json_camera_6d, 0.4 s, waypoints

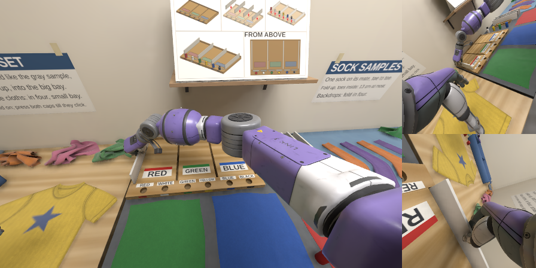R -278 84 615, -10 40 91, -96 19 -19, 2, tips 16 37 124, 21 55 126, 4 53 125, -12 50 122. L -407 212 203, 0 81 59, -38 55 -75, 96, tips 15 12 123, 21 -106 124, 4 -106 125, -13 -107 122. Base. Head -28 36. Camera 493, 0 -81 -59
{"right": {"position": [-0.278, 0.084, 0.615], "rotation": [0.248, 0.897, -0.367, -0.964, 0.190, -0.186], "gripper": 0.002, "thumb": [0.016, 0.037, 0.124], "index": [0.021, 0.055, 0.126], "middle": [0.004, 0.053, 0.125], "ring": [-0.012, 0.050, 0.122]}, "left": {"position": [-0.407, 0.212, 0.203], "rotation": [0.926, 0.223, -0.305, -0.378, 0.547, -0.747], "gripper": 0.096, "thumb": [0.015, 0.012, 0.123], "index": [0.021, -0.106, 0.124], "middle": [0.004, -0.106, 0.125], "ring": [-0.013, -0.107, 0.122]}, "base": [0.000, 0.000, 0.000], "head": [-0.487, 0.630]}

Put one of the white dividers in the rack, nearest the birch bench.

{"right": {"position": [-0.278, 0.089, 0.619], "rotation": [0.248, 0.897, -0.366, -0.964, 0.191, -0.185], "gripper": 0.000, "thumb": [0.017, 0.070, 0.108], "index": [0.019, 0.033, 0.116], "middle": [0.005, 0.044, 0.120], "ring": [-0.012, 0.046, 0.120]}, "left": {"position": [-0.407, 0.212, 0.203], "rotation": [0.929, 0.217, -0.300, -0.370, 0.548, -0.750], "gripper": 0.096, "thumb": [0.015, 0.012, 0.123], "index": [0.021, -0.106, 0.124], "middle": [0.004, -0.106, 0.125], "ring": [-0.013, -0.107, 0.122]}, "base": [0.000, 0.000, 0.000], "head": [-0.487, 0.629]}
